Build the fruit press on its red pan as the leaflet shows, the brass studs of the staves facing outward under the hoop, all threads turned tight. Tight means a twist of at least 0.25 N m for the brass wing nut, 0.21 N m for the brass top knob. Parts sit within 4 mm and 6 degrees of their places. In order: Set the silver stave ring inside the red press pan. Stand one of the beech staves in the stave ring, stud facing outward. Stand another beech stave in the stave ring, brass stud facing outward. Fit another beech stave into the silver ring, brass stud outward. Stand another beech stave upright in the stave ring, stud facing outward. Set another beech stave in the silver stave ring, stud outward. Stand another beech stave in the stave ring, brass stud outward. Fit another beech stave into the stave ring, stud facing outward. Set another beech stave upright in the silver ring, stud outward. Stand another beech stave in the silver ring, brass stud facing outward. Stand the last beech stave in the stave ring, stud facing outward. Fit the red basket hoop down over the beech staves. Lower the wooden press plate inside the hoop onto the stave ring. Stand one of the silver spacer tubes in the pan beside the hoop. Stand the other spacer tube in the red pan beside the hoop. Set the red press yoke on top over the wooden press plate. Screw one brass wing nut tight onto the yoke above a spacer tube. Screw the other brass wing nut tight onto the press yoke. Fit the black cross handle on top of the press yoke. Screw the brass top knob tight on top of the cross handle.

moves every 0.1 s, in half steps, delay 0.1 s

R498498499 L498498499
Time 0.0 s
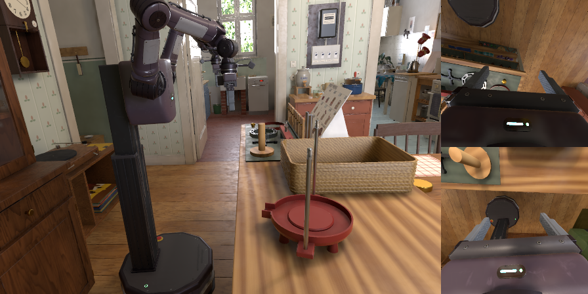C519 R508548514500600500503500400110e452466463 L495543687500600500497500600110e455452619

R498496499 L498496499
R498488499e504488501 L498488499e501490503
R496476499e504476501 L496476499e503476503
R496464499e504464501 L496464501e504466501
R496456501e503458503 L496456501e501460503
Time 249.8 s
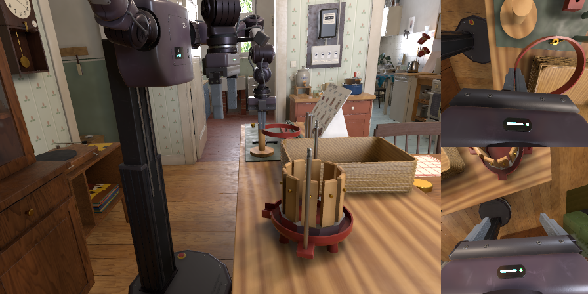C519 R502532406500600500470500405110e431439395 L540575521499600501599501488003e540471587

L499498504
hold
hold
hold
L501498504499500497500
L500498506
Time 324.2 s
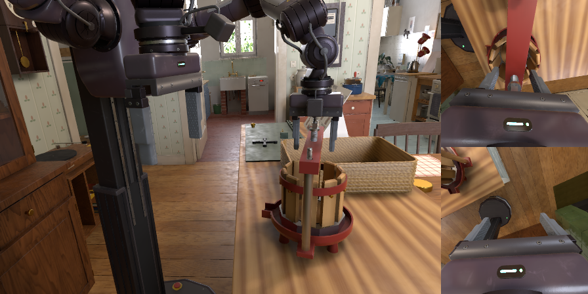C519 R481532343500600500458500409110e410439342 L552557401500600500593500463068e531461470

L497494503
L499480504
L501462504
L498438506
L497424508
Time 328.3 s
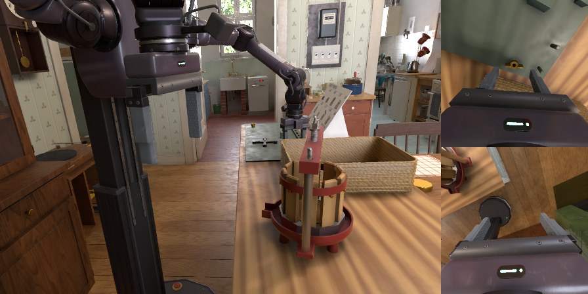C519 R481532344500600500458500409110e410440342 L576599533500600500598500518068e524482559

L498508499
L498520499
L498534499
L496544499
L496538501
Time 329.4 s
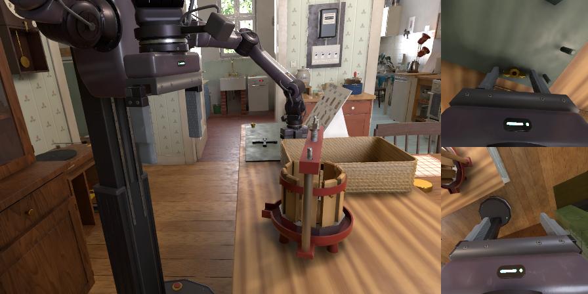C519 R481532344500600500458500409110e410440342 L576610533500600500598500518068e527487554

L497498501500500500460
L497498501500500500460
hold
L498498499500500500460
L498498499500500500490
L498494499500500500490
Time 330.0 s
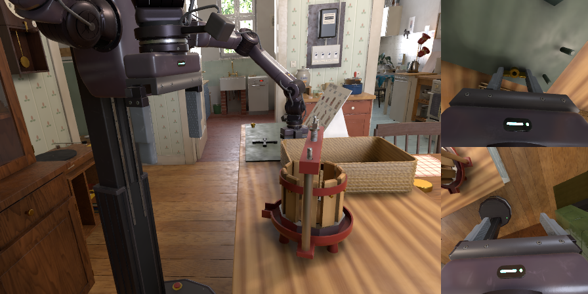C519 R481532344500600500458500409110e410440342 L576610533500600500598500518047e527487554

L498480499500500500490
L498460499
L501432496
L505406491
L513390475
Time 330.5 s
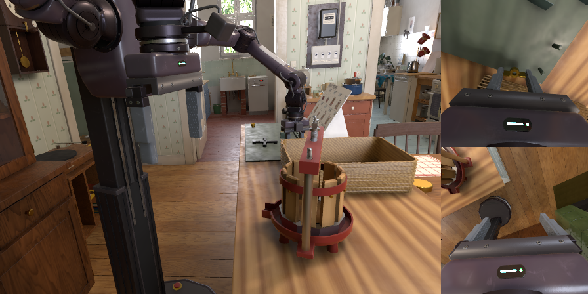C519 R481532344500600500458500409110e410440342 L577596532500600500598500518047e523482559

L517386457
L516394431502502501500
L511406410e529472466
L505424396e540470453
L500438387499502502500
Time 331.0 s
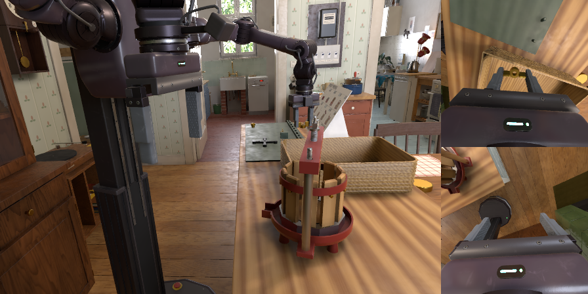C519 R481532343500600500458500409110e410440342 L581569512500600501598500517047e527475555

L489448381
L481452381e540470434
L476450381e538452424
L474448382e533452420
L471448384e526452416
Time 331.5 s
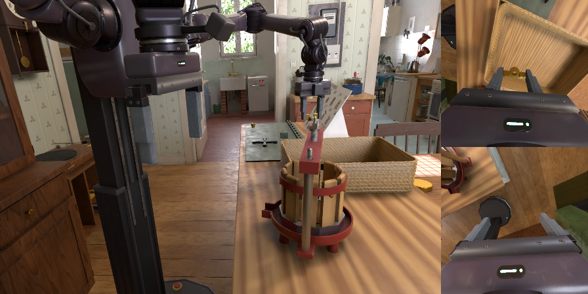C519 R481532344500600500458500409110e410439342 L577557482500600500599500517047e535467541

L471448386e521452412
L470448387500502500500e514452407
L468448387e507456403
L467450389e497456399
L470452392e492466402
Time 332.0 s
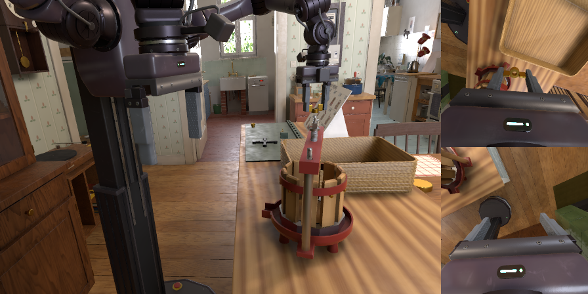C519 R481532343500600500458500409110e410440342 L568541446500600501599500516047e539451512

L473460408e490478414
L479472429e485476429
L488490457e488486451
L493506483
L496508499
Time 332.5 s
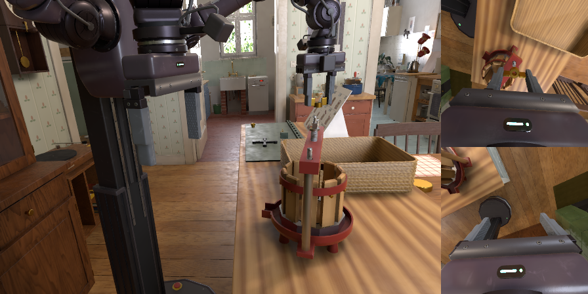C519 R481533343500600500458500409110e410440342 L563536429500600501599500516047e536446497

L499502504
hold
hold
hold
hold
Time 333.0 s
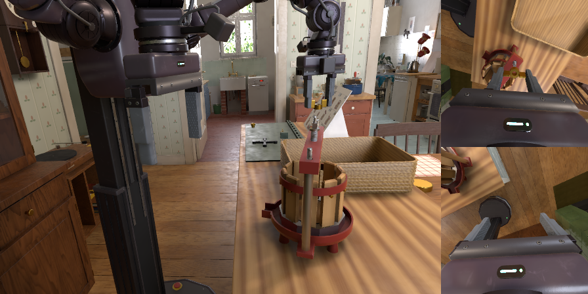C519 R481532343500600500458500409110e409440342 L563537429500600500599500516047e536447496

L500500506
hold
hold
L498498506
hold
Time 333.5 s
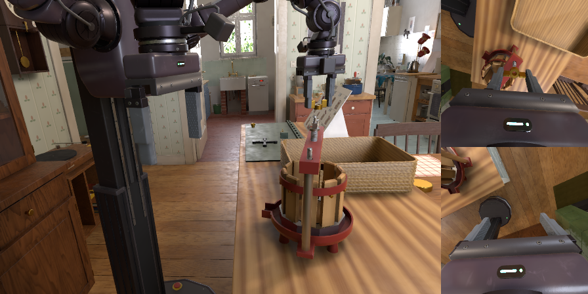C519 R481532343500600500458500409110e409440342 L563537429500600500599500516047e536447496

hold
L497512503
L499526504
L499532504
L499528502
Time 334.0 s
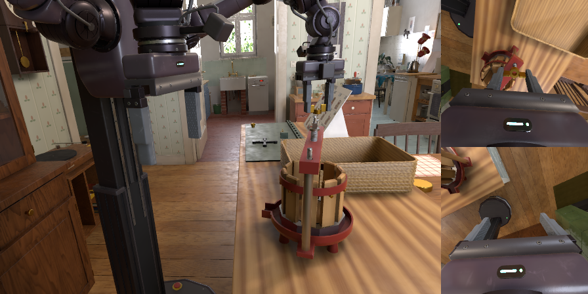C519 R481532343500600500458500409110e409440342 L563542429500600500599500516047e537449496

L499520504
L499510504
L497508503
L497510503
L499506504
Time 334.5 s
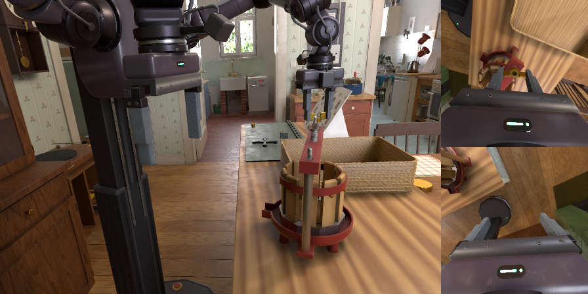C519 R481532343500600500458500409110e409440342 L563546429500600500599500516047e538451496

hold
hold
hold
L497508503
L497518503500508500500
L499514504500546500500e496496486
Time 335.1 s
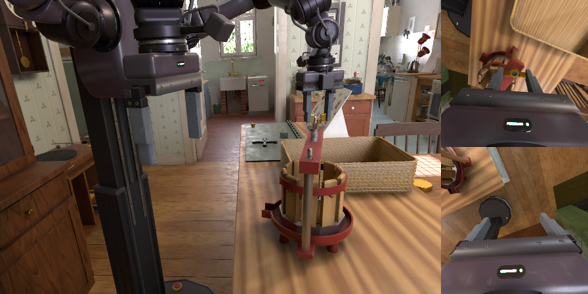C519 R481532343500600500458500409110e409440342 L563548429500600500599500515047e538453495

L499506504500588500500e491482484
L499504504500606500500
L499504504500610500500e496496492
L499504504500610500500e501506496
L499504504500610500500e503508497
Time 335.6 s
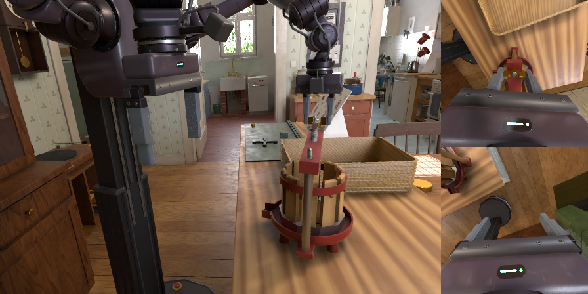C519 R481532343500600500458500409110e410440342 L563548429500600500582500443047e537449494

L499504504500610500500e502508494
L499504504500604500500e502508494
L499504504500564500500
L499504504500522500500
hold
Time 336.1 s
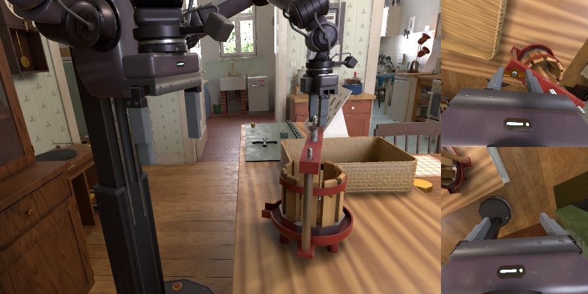C519 R481532343500600500458500409110e410439342 L563549429500600500507500400047e537450494

hold
L499504504500500500511
hold
hold
hold
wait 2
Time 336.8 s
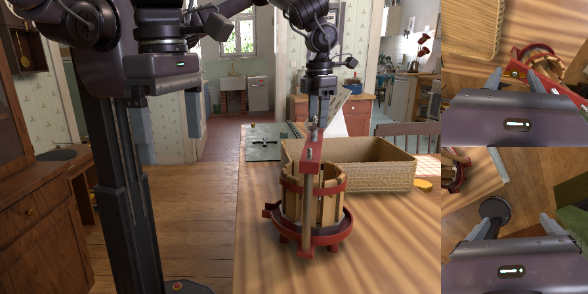C519 R481532343500600500458500409110e410439342 L563549429500600500505500400058e537450494

L494496504
L479488505500504500500
L466480511500506500500
L467484528
L475494546
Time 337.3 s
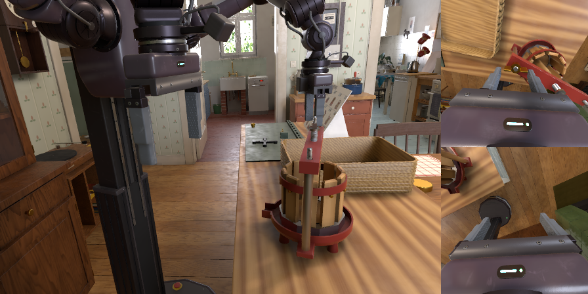C519 R481532343500600500458500409110e409440342 L559547430501600500503500400058e537447498

L492500552
L510500548
L525500538499502502500
L533500527
L537498509500500500500e510522497
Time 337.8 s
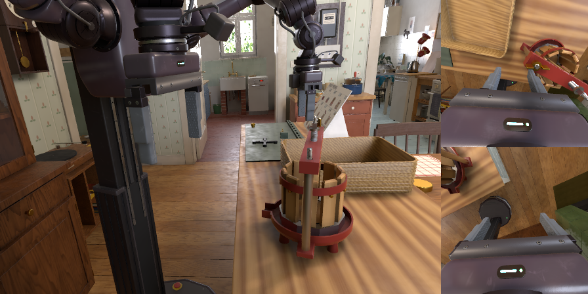C519 R481532343500600500458500409110e410439342 L560547441500600500502500400058e537447507

L540500495
L531500477
L518500466
L496500463
L479498463
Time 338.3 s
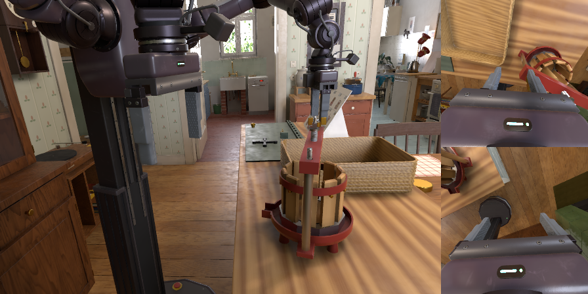C519 R481532343500600500458500409110e410439342 L568547437500600500502500400057e538451500

L464498475
L455498490
L453500513
L461498533
L484498545
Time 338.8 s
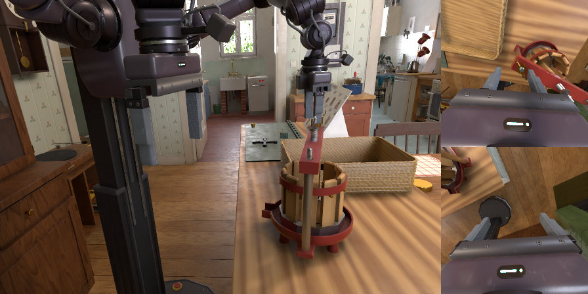C519 R481532343500600500458500409110e409440342 L560547433500600500502500400058e538450501

L505500546
L524502540
L539502527
L543500505e500500477
L538500484
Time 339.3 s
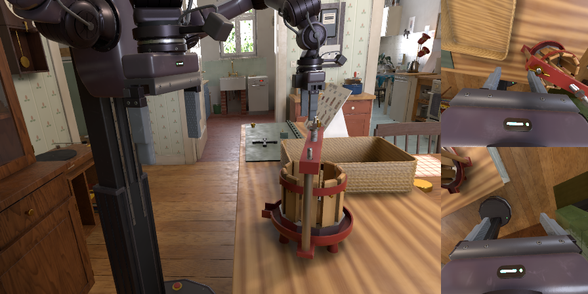C519 R481532343500600500458500409110e410439342 L562547442500600500502500400058e539451509

L524498468
L506500460
L486500463
L471498468
L459498485
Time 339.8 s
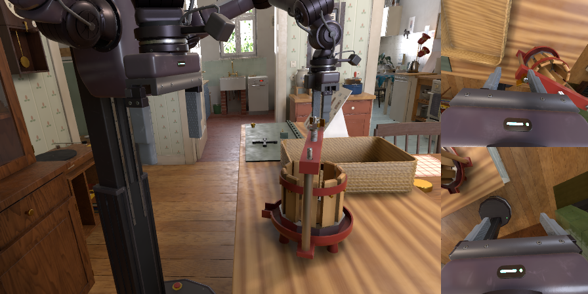C519 R481532343500600500458500409110e410440342 L567547435500600500502500400057e538451500

L453498502
L459498526
L473498541
L494500547
L516502546
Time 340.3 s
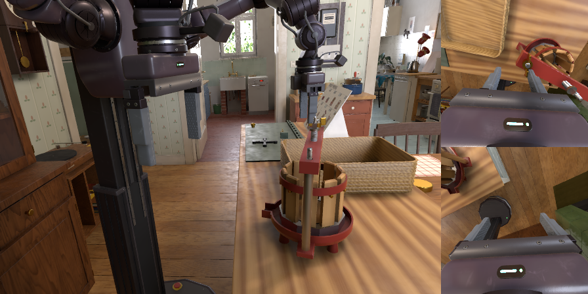C519 R481532343500600500458500409110e409440342 L558547436501600500502500400058e539451505

L533502533
L543500517e500498487
L541500493
L533500473
L515500463
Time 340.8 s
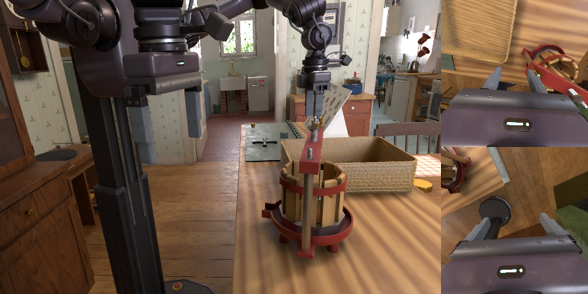C519 R481532343500600500458500409110e410439342 L566547442500600500502500400057e539450506

L497498461
L479498465
L464500475
L455500495
L452498515
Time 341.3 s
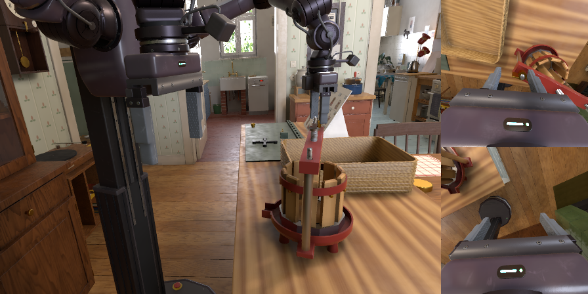C519 R482532343500600500458500409110e410439342 L565548433500600500503500400057e538451499

L465498534
L484498545
L507500545
L528502542
L540500525
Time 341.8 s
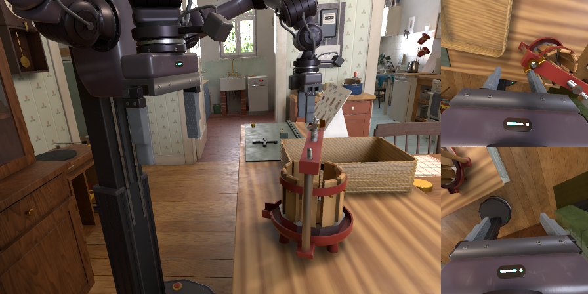C519 R481532343500600500458500409110e409439342 L559547440500600499502499400058e539451508

L543500505e498496476
L538500484e500500460
L527498467
L503500461
L489500458
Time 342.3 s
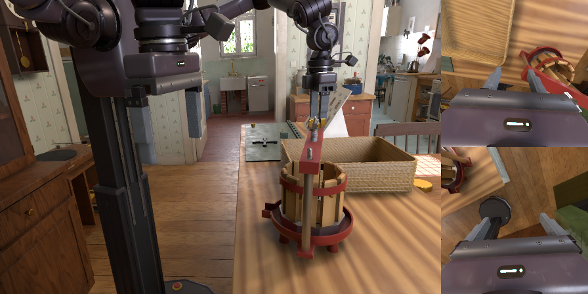C519 R481532343500600500458500409110e410439342 L568548439499600500502500400057e539451503

L489498458
L490500462
L484506479
L476512496
L482510504
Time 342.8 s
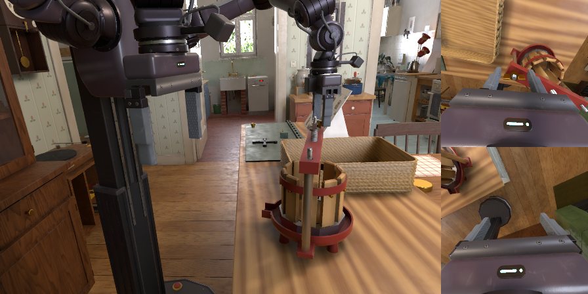C519 R481532343500600500458500409110e410439342 L565549429500600500502500400058e538453495

hold
hold
hold
L497498503500500500460
L497498503500500500460
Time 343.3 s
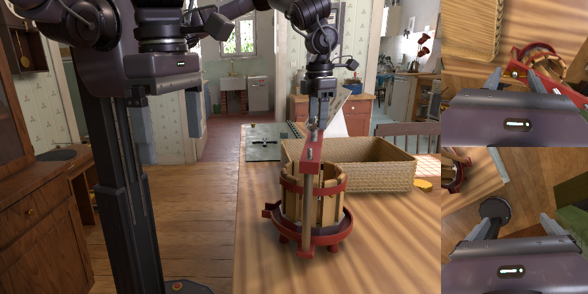C519 R481532343500600500458500409110e410439342 L563550429500600500502500400058e539453495

L499498504500500500460
hold
hold
L499500504500500500460
L499500504500506500490
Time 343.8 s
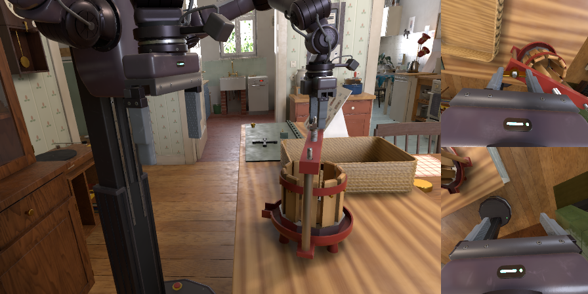C519 R481532343500600500458500409110e409439342 L563550429500600500502500400047e539453495

L499500504500542500490
L499500504500578500490
L499500504500594500500
L499500504500598500500e495494490
L499500504500598500500e499504496
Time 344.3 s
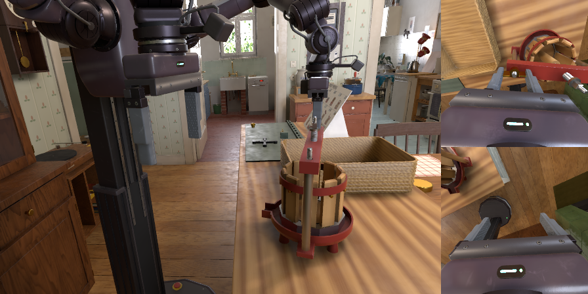C519 R481532343500600500458500409110e410439342 L563550429500600500454500411047e537450494

L499500504500598500500
L499500504500598500500e500502494
L499500504500598500500e503508497
L499500504499598502500e500504494
L499500504499590502500e499500491
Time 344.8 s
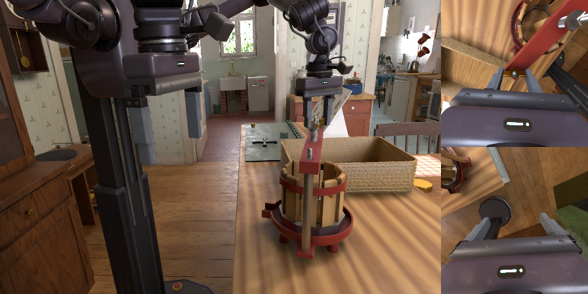C519 R481532343500600500458500409110e410439342 L563550429500600500401500484047e537450494

L499500504500556500500
hold
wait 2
L499500504500504500521
hold
hold
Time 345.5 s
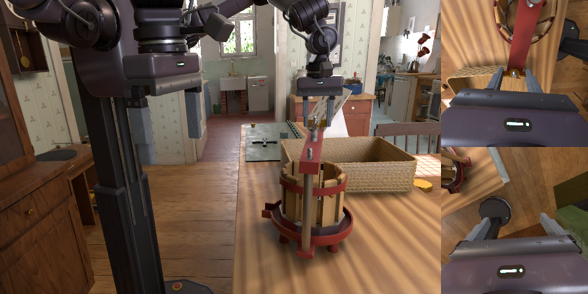C519 R481532343500600500458500409110e410439342 L563550429500600500404500527047e537449494

hold
hold
hold
hold
hold
L497488503
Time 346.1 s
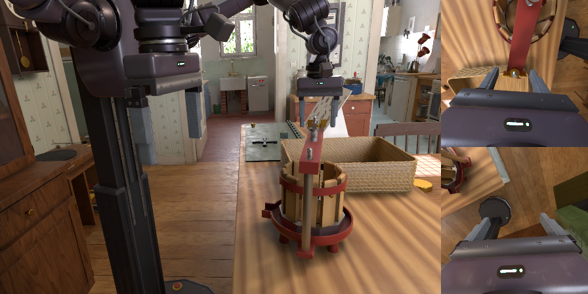C519 R481532343500600500458500409110e410439342 L563550429500600500404500528068e537449494

L497474503
L501462509500498500500
L503458520500496500500
L508458543500488500500
L515458571500476500500
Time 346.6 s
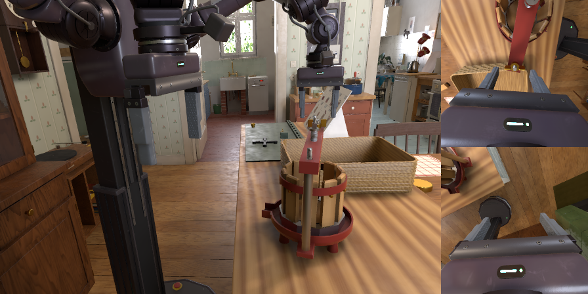C519 R481532343500600500458500409110e410439342 L564543431500600500404500526068e536446496

L522466599499468502500
L526480618499464502500
L526504624500462500500
L523530621500460500500
L521552614500462500500
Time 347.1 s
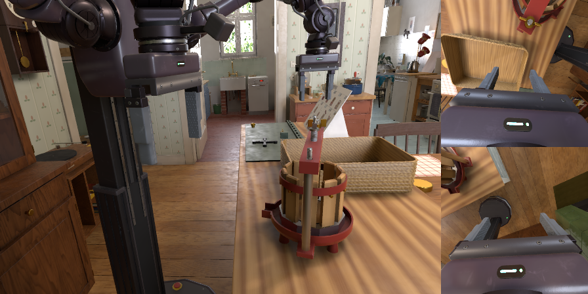C519 R481532343500600500458500409110e410439342 L571538460500600499400500493068e534446525

L520566605502464501500e501556568
L518574600502464501500e499562563
L518578600501464498500e493564561
L518576600501464498500e490570558
L517574602500464500500e487562548
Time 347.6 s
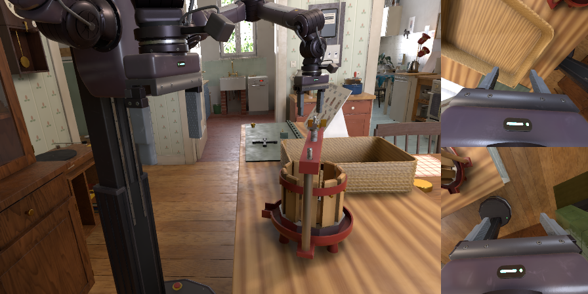C519 R481532343500600500458500409110e410440342 L577555486500600500408500462068e533459541

L518570604500464500500e483552543
L519562607501462498500e480544539
L520554611501460498500e479544535
L521546616500458500500e480536531
L517542619500458500500
